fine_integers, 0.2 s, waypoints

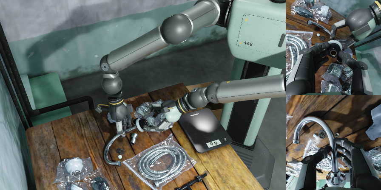R 544 -424 70, 11 22 -97, -94 -30 -17, 11, tips 0 -15 144, 23 10 146, 0 14 146, -23 11 146. L 501 -334 127, 39 -74 -55, -61 -65 44, 25, tips 0 23 145, 23 -19 147, 0 -20 147, -23 -20 146. Camera 1275 13 1111, -65 -31 -70, -42 91 -1
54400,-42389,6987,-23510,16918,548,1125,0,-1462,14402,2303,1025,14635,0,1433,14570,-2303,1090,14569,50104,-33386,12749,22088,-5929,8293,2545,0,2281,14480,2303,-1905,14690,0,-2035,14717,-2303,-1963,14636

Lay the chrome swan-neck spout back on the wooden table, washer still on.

54394,-42349,6943,-23495,16937,697,0,0,326,13621,2303,726,14560,0,-838,13389,-2303,-482,13707,49932,-33606,12834,22148,-5571,8111,893,0,1781,14480,2303,-1305,14590,0,-2035,14617,-2303,-1563,14636
